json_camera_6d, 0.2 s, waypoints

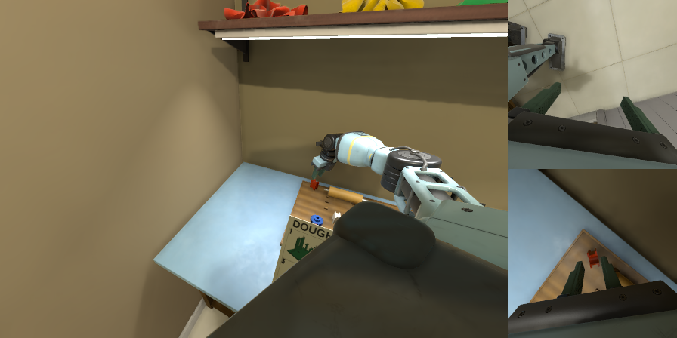R 316 31 846, -9 68 72, 90 -26 35, 31. L -255 997 374, 1 81 59, -83 33 -44, 110. Base. Camera 1442, 0 -81 -59
{"right": {"position": [0.316, 0.031, 0.846], "rotation": [-0.431, -0.681, 0.592, 0.898, -0.260, 0.355], "gripper": 0.031}, "left": {"position": [-0.255, 0.997, 0.374], "rotation": [0.551, 0.486, -0.678, -0.834, 0.330, -0.442], "gripper": 0.110}, "base": [0.000, 0.000, 0.000]}

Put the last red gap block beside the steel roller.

{"right": {"position": [0.316, 0.034, 0.849], "rotation": [-0.431, -0.680, 0.593, 0.898, -0.262, 0.353], "gripper": 0.031}, "left": {"position": [-0.255, 0.996, 0.374], "rotation": [0.551, 0.486, -0.678, -0.834, 0.329, -0.442], "gripper": 0.110}, "base": [0.000, 0.000, 0.000]}
